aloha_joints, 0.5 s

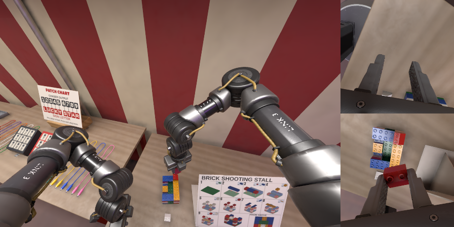R joints 99 5 -113 122 -66 -5 6, 376 -65 270, 1 0 -100, 32 -95 0, 30. L joints 72 16 -127 135 -71 -41 113, 248 181 131, 0 0 -100, 100 -8 0, 38. Torso joints 900. Base. Head -6 40. Camera 135 -8 825, 76 -8 -64, -10 -99 0
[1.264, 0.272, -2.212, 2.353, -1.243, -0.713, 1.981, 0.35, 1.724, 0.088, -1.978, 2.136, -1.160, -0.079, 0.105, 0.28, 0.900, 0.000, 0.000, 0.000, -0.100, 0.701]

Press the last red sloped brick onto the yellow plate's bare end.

[1.263, 0.273, -2.212, 2.352, -1.243, -0.713, 1.980, 0.35, 1.536, 0.001, -2.084, 2.151, -1.153, -0.306, -0.493, 0.00, 0.900, 0.000, 0.000, 0.000, -0.100, 0.701]
